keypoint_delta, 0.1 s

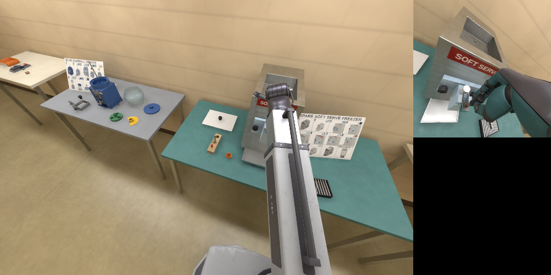R 329 533 601, 1 100 1, 72 -2 69, 12, tips 15 33 122, 24 61 123, 6 60 122, -8 29 65, -16 31 56. Base. Head 21 48. Camera 961, 0 75 66, 100 0 0

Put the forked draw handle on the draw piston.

R500501500509500509492501493t502517494i498493498m500493497r500500499l501500501 B500500500
